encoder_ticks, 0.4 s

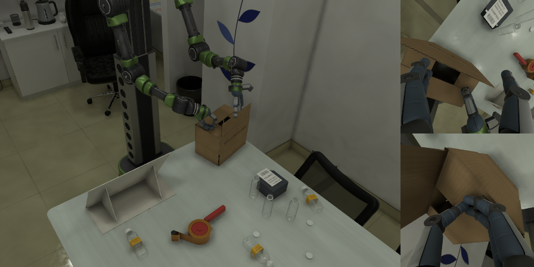R joints -9 8 77 -112 45 -75, 604 -9 976, 29 43 -86, -54 -67 -52, 0, tips 0 -7 144, 12 2 145, -12 1 144. L joints -8 26 81 -148 69 -55, 701 81 1100, 23 -3 -97, 52 -84 15, 126, tips 0 74 146, 12 -74 146, -12 -74 147. Torso joints 822. Base. Camera 1639 -1124 2131, -56 55 -62, 69 72 2
1943,2137,2928,776,2564,1189,0,0,-7,144,12,2,145,-12,1,144,1959,2345,2969,364,2830,1422,126,0,74,146,12,-74,146,-12,-74,147,822,0,0,2048

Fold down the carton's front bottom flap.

1942,2138,2920,781,2562,1183,0,0,-8,144,12,5,147,-12,4,146,1949,2406,2892,316,2725,1642,126,0,75,146,12,-74,146,-12,-74,147,821,0,0,2048
